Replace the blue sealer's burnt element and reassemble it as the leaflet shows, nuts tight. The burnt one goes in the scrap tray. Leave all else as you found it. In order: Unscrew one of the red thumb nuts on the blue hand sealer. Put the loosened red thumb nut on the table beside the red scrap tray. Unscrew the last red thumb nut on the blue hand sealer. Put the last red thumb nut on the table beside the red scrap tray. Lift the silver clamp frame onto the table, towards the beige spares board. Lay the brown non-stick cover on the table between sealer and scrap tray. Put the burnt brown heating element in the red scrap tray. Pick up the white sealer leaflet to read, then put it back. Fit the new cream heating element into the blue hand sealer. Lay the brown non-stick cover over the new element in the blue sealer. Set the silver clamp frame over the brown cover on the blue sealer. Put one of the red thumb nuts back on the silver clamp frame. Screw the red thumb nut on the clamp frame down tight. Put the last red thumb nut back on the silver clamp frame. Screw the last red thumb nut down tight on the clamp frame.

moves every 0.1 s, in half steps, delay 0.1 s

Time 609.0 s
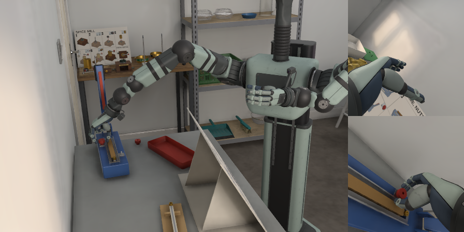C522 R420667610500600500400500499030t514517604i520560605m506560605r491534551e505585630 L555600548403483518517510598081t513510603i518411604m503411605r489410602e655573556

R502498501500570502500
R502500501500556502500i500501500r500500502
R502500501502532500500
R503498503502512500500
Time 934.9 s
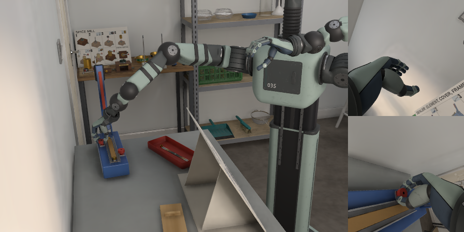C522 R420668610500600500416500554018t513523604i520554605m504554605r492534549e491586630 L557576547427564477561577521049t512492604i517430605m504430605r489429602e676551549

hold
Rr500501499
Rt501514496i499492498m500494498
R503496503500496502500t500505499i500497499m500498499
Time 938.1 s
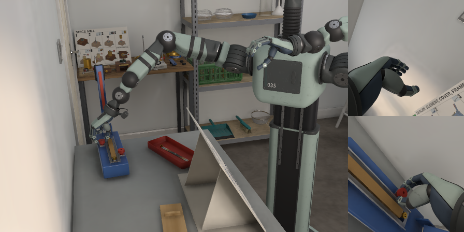C522 R419667611501600499402500481018t512524604i520555605m505555604r492534552e489580655 L557576548427564477561577521049t512492604i517430605m504430605r489429602e676551549

R502496501502600501500m500491497r500500498
R502496501502588501500i498488496r500500498
R502496501500570502500t503519494i498490497m500494498r500500498
R502496501500542502500t504516495i498492497m500496498r500501498
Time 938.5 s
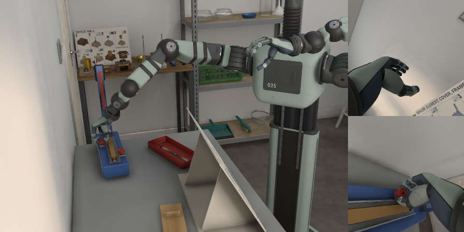C522 R420668610500600500411500546018t511523604i520554606m505553605r492534550e490584635 L557576548427564477561577521049t512492604i517430605m504430605r489429602e676551549

Rt504513497i498493498m500497499r500501498
R503496503t505512497i498494498
Rt505510498m501497499r500501499
Rt504509498i499495498m501498499r500501499
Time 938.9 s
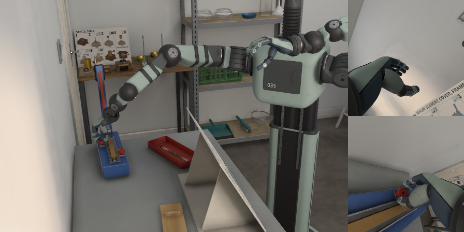C522 R420668610500600500417500556019t512522604i520554606m505554605r492535548e492588628 L557576548427564477561577521049t512492604i517430605m504430605r489429602e676551549

Rt503511497i499494498r500501499
Rt503513497m500497499r500501499
Rt503515496i499492498m500495498
Rt503516495
Rt503518494i498491497m500494497
Rt503516495m499495498
Rt503518494i498490497m499494498
R502494501t503516495i499491497m500495498
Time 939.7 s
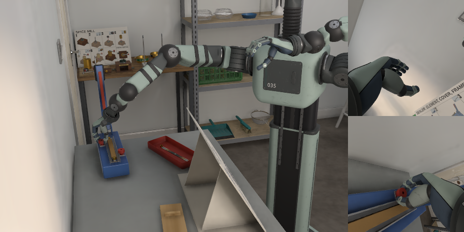C522 R420668610500600500417500556019t513523604i520554605m505554604r492536547e492588628 L557576548427564477561577521049t512492604i517430605m504430605r489429602e676551549

Rt502508498i500496499m500498499
R502496501500498500500t501500500i499500500m501500500
R502496501500488500500t500499500i499501500m500501500
R502496501500474500500
R502496501500454500500t500500499i500501500m500501500
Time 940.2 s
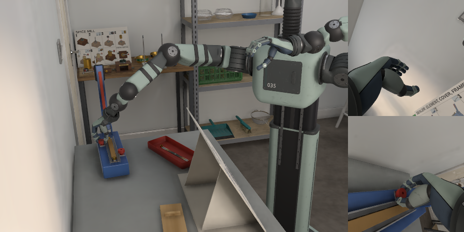C522 R420668610500600500414500551022t513520605i519556606m505555605r492536547e491587629 L557576548427564477561577521049t512492604i517430605m504430605r489429602e676551549

R502498501500434498500i500501500m500502500
R504498501498418499500t500496500i500505500m500505500
R504498499498408499500m500505500r500499504
R504498499498404500500r500497505
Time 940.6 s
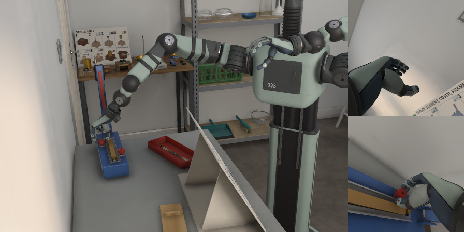C522 R419667611500600500400500503028t513518604i519559606m505558605r492536547e489580644 L557576548427564477561577521049t512492604i517430605m504430605r489429602e676551549

R502500500498408500500t500500501r500498506
R502500500498408500500t500501500m500501500r500499505e496520552
R502498500500406500500t500501500
R503498503500424500500r500500502
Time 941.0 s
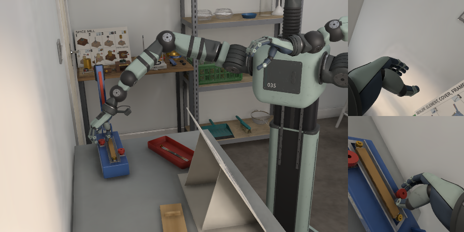C522 R419667610500600500420500439031t513517605i519561606m505561605r492534554e489580659 L557576548427564477561577521049t512492604i517430605m504430605r489429602e676551549

R503498503500460500500
hold
hold
hold
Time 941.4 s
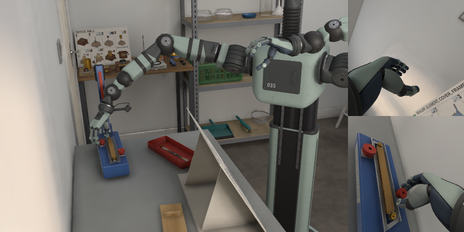C522 R419667611500600500439500421031t513517605i519561606m505561605r492534555e488584660 L557576548427564477561577521049t512492604i517430605m504430605r489429602e676551549

hold
Rt500502500i501498500m500499501
R502496500500502500500t500505500i501494500m500496501
R502496500500504500500t500505500m500495500
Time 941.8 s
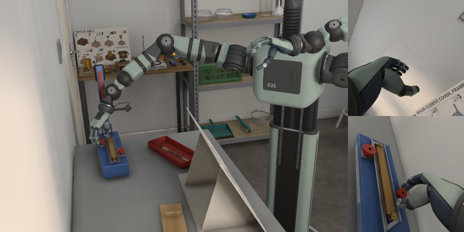C522 R419667611500600500439500421029t513518605i520560606m505560605r492534555e488584660 L557576548427564477561577521049t512492604i517430605m504430605r489429602e676551549

R502496500500508500500t500505500i500494500m500494500
R504496501500518500500t500502499i499499499m500499499
R504496499500534500500t500508498i499496499m500497499r500500499
R502498500500562500500t501514496i499494498m500495497r500500497
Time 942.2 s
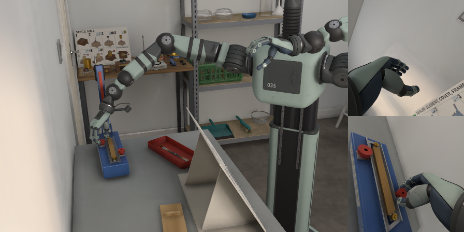C522 R419667611500600500431500428022t513521604i520555605m505556605r492534555e488583660 L557576548427564477561577521049t512492604i517430605m504430605r489429602e676551549

R502498500500586500500t502516496i499492498m500493498
R502496501500598502500m500494498r500500498
R502496501502600501500t504518494i499492497m500493497r500500498
R501496504502602501500t505520493i498491497m499491496r500500498
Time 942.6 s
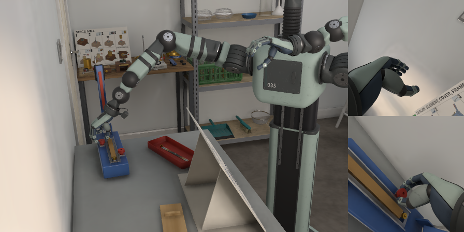C522 R419667610500600500402500481018t510523604i520554605m505555605r492534552e489579654 L558576548427564477561577521049t512492604i517430605m504430605r489429602e676551549

R501496504500600502500t506517495i498492498m499492497r500500498
R503496503501588504500t507520493i498492497r500500498
R503496505502572501500i498491497m500492497r500501498
R503496505502542500500t509521493m500491496r500501498
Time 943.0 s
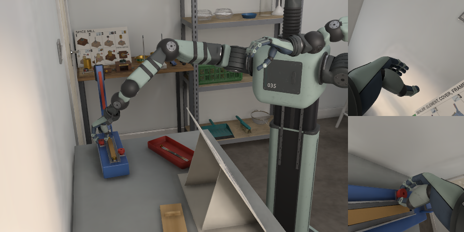C522 R420668610500600500411500545018t508524604i520553605m505555605r492534549e490584634 L557576547427564477561577521049t512492604i517430605m504430605r489429602e676551549

R503496505500516500500t510520493
R503496503
Rt511520493m500493497r500501499
hold
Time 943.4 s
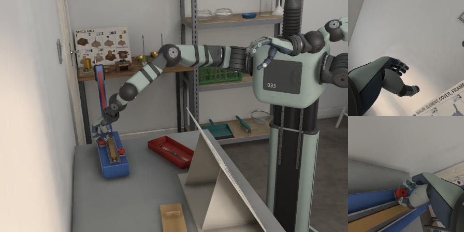C522 R420668610500600500417500556017t509524604i520554605m505553604r492535548e492588628 L557576548427564477561577521049t512492604i517430605m504430605r489429602e676551549

hold
Rt505511497i499495498m500497499
R500496502500494500500t499500500i500499500m500499500r500499500
R500496502500482500500i500501500m500501500
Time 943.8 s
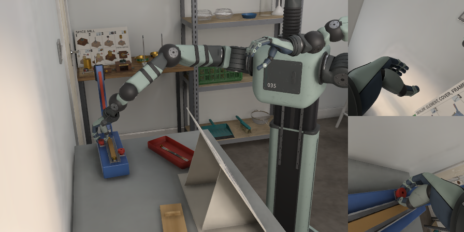C522 R420668610500600500417500556018t509523604i521554605m505553604r492536547e492588628 L557576548427564477561577521049t512492604i517430605m504430605r489429602e676551549

R502498500500466500500t501500500
R502498500500444500500t501500500i500501500m500501500e488470569
R502498500498422499500i500501500m500501500
R502498500498410499500t501496500i500505500m500505500r500500501
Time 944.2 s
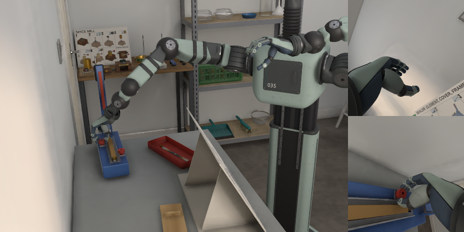C522 R419667610500600500404500527022t509521604i521556605m505555604r492535547e490583637 L557576548427564477561577521049t512492604i517430605m504430605r489429602e676551549

R504498501498404500500t502496499m500506500r500499504
R504498499500404500500t503496500m500505501r500499505
R504500499500406500500t502499500i499502500r500499505
R502498500498406499500r500500504
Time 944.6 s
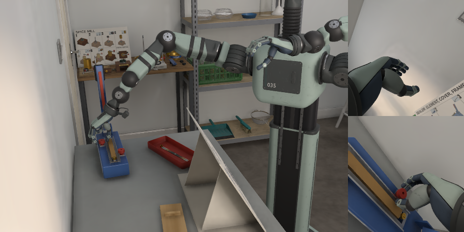C522 R419667610500600501408500460031t512517604i521560605m505561605r492534551e489580656 L557576548427564477561577521049t512492604i517430605m504430605r489429602e676551549

R502496501498410499500r500500503
R503496503500440500500
hold
hold
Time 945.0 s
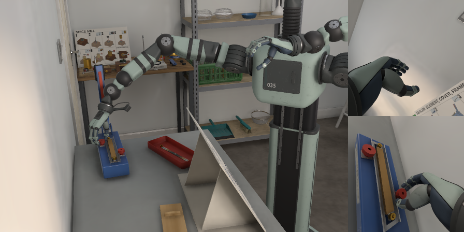C522 R419667610500600500441500420032t512517604i520561605m505561605r492533555e488584660 L557576548427564477561577521049t512492604i517430605m504430605r489429602e676551549

R504498501500500500500
hold
Rt501501500i500499500m500498500
Rt501504500i500496500m500495500
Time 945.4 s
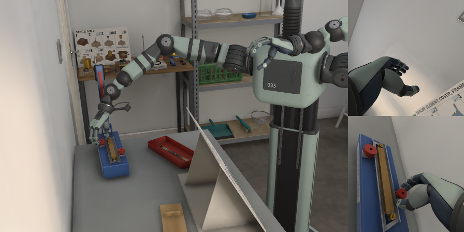C522 R419667610500600500441500419032t512517604i520561605m505561605r492533555e488584660 L557576548427564477561577521049t512492604i517430605m504430605r489429602e676551549

R504498501500502500500
R504496501500504500500t500504500i500496500m500495500
R504496501500508500500t500503500i500496500m500495500
R502496500500518500500t500503500i500496500
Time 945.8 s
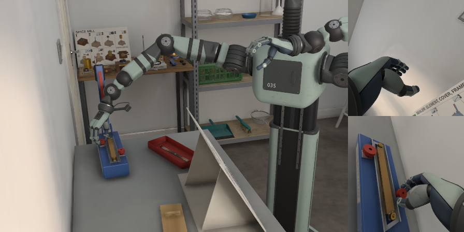C522 R419667611500600500439500421023t513521604i520557605m505556605r492533555e488584660 L557576548427564477561577521049t512492604i517430605m504430605r489429602e676551549

R502498500500534500500i500499500m500498499
R504498499500562502500t501510498i500497499m500496498r500501499
R504498501500588502500t502516496i499495498m500494497r500500497
R504496501500600502500t503516495i499494498m500493497e503488452
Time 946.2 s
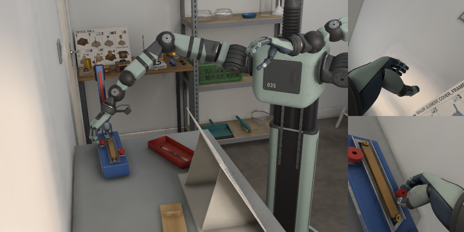C522 R419667611500600500416500445020t511522604i520555605m505555605r492534554e489581659 L557576548427564477561577521049t512492604i517430605m504430605r489429602e676551549

R502496500500602502500t505517495i499493498m500491497r500500498
R502496501500604502500t507518494i498491497m499490496r500500498
R502496501500602502500t508519493r500500498
R504496499500590502500t509521493i498488496m500490496r500500498
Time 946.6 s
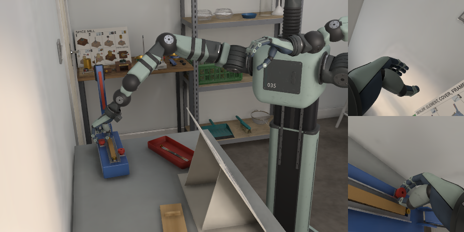C522 R419667611500600500401500516016t508525603i520555605m505552604r492534551e489580646 L557576548427564477561577521049t512492604i517430605m504430605r489429602e676551549

R503496495500572502500t511521493m500493497r500500498
R502496493500542502500i498488496m500496499r500501498
R502496493500516500500
Rt514518494m500498500r500501498
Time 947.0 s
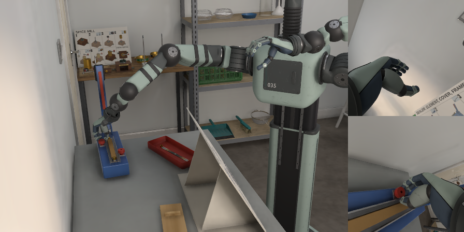C522 R420668612500600501417499556009t507528603i519553605m505546603r492534549e491588629 L558576548427564477561577521049t512492604i517430605m504430605r489429602e676551549

Rt514515495m500499500
Rt514513496i499492498m500501501r500501499
Rt512509497i500494498m500503501
R498496490t511506499i500495499m500504502
R498496490t509503499i500496499m500504501r500501500
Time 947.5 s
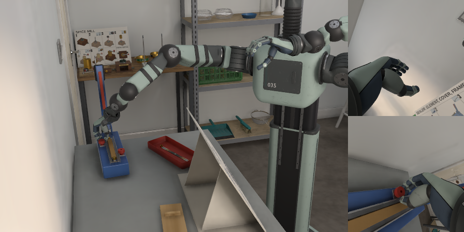C522 R421668612500600501418500557011t508528603i519554605m505547604r492536547e491589628 L558576548427564477560577521049t512492604i517430605m504430605r489429602e676551549

R502498500500500500500t509503500i499495499m500501500
hold
hold
R501498496
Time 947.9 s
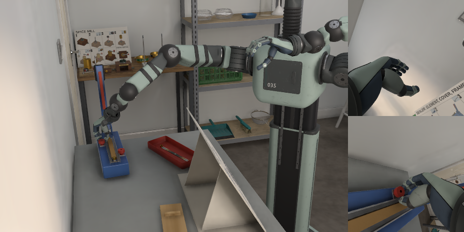C522 R421668612500600502418499557013t509526604i519554605m505550604r492536547e491588628 L557576548427564477561577521049t512492604i517430605m504430605r489429602e676551549

R502498501500500500500
hold
Rr500499501
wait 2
Rt503502500i500498500
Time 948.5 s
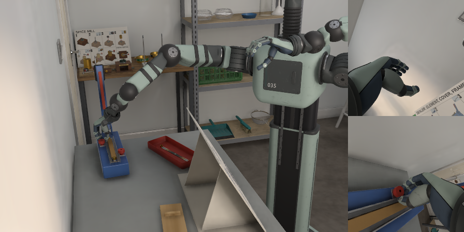C522 R421668613500600502418499558014t510525604i519553605m505550604r492536548e491588629 L558576548427564477560577521049t512492604i517430605m504430605r489429602e676551549

Rt499500500i500501500r500501499
Rt500499500m500501500
Ri500501500
Rt502499500i500501500m500502500
Rt502498500i500502500m500503500
Rt502494500i500505500m500506500r500499501
Rt504489500i500509500m500511501r500499504
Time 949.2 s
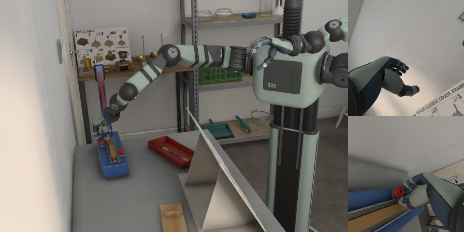C522 R421668612500600502418499557019t509523604i519556605m505553604r492536547e491588629 L557576548427564477561577521049t512492604i517430605m504430605r489429602e676551549

Rt504487500i500511500m500513501r500499504
Rt502489500i500512500m500513500r500499505
Rt501492500i500507500m500509500r500499504
Rt500494500r500499504
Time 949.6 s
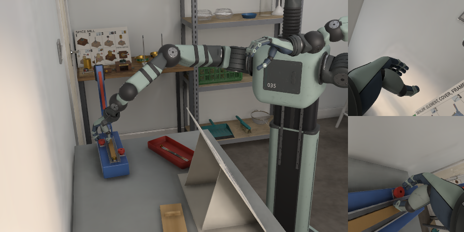C522 R420668612500600502418499557046t513510604i519569605m505568605r492535552e491588629 L557576548427564477561577521049t512492604i517430605m504430605r489429602e676551549

hold
hold
R501492498t500499501
R500484490498498500500
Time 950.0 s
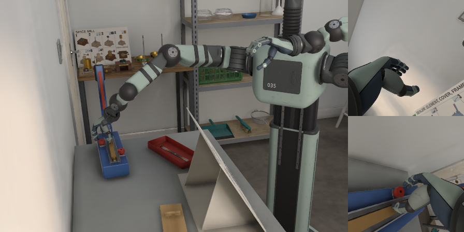C522 R420668612500600502418499557052t513506604i519570605m505571605r492534555e491588629 L557576548427564477561577521049t512492604i517430605m504430605r489429602e676551549

R500474490496498501500t500502500
R501466496t500503500
R517458494504488509500
R539454482511468520500e503440538
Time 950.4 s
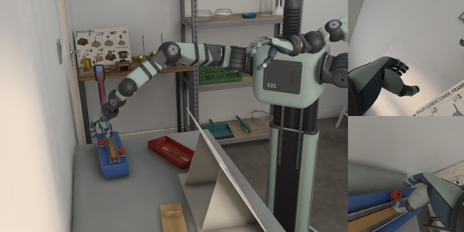C522 R420662610499600500417499556051t513507605i519570605m505571605r492534555e492586629 L557576548427564477561577521049t512492604i517430605m504430605r489429602e676551549

R552448477513454530500e506432550
R554444477512450534500e510438549
R551442480508452535500
R549442480506452534500
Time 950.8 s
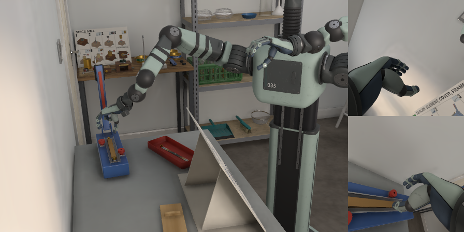C522 R429651606476597506407475526050t513508605i519570605m505571605r492534555e493572639 L558576548427564477560577521049t512492604i517430605m504430605r489429602e676551549

R547442483504452534500
R546442485500452535500
R546442485496452536500
R546442485494450534500
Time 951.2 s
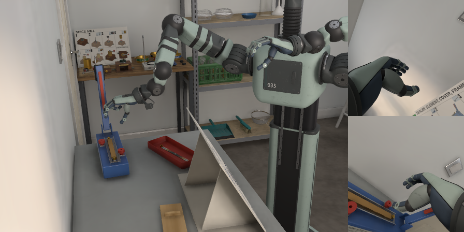C522 R437638602452587496413451493050t513508605i519570605m505571605r492534555e496563649 L557576548427564477561577521049t512492604i517430605m504430605r489429602e676551549

R540450488492458529500
R529464493493470520500
R521474493494478516500
R519476493493480514500e525466494
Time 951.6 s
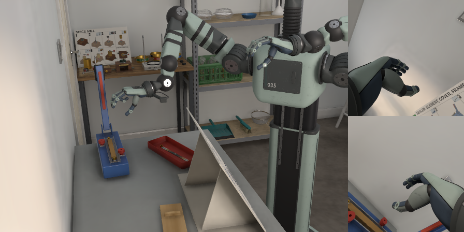C522 R443629599439576478429435473050t513508605i519570605m505571605r492534555e501557663 L558576548427564477561577521049t512492604i517430605m504430605r489429602e676551549

R519474495493480512500e525466476
R518472498491480513500e521472458
R516472498491482513500e510488448
R516472496491482513500e496504458
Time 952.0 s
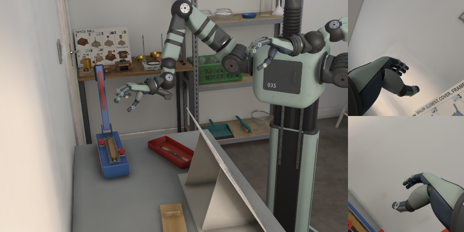C522 R447624598437569465440428466050t513508605i519570605m505571605r492534555e506550659 L558576548427564477561577521049t512492604i517430605m504430605r489429602e676551549

R515472494490480511500e482518476
R513474495490480511500e476526493
R510482498494486508500e482522504
Re492512502
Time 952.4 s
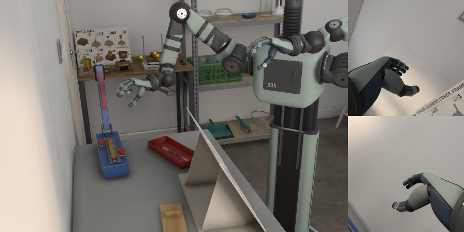C522 R449619596437562453451422462050t513508605i519570605m505571605r492534555e504552653 L557576548427564477561577521049t512492604i517430605m504430605r489429602e676551549

hold
R504498499498500500500
hold
hold
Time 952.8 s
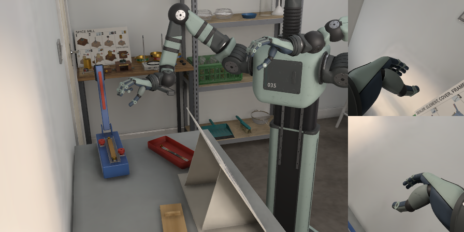C522 R450619596437561452452421462050t513508605i519570605m505571605r492534555e503553654 L558576548427564477561577521049t512492604i517430605m504430605r489429602e676551549

hold
hold
hold
hold
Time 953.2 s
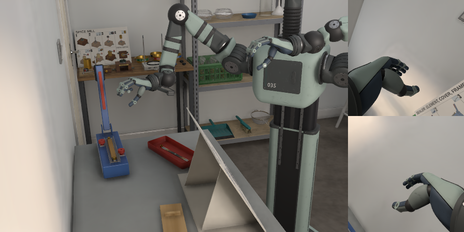C522 R450619596437561452452421463050t513508605i519570605m505571605r492534555e503553654 L557576548427564477561577521049t512492604i517430605m504430605r489429602e676551549

hold
hold
hold
hold
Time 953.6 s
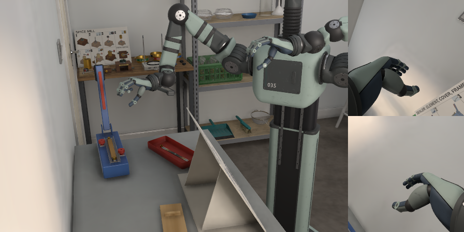C522 R450619596437561452452421463050t513508605i519570605m505571605r492534555e503553654 L557576548427564477561577521049t512492604i517430605m504430605r489429602e676551549

done
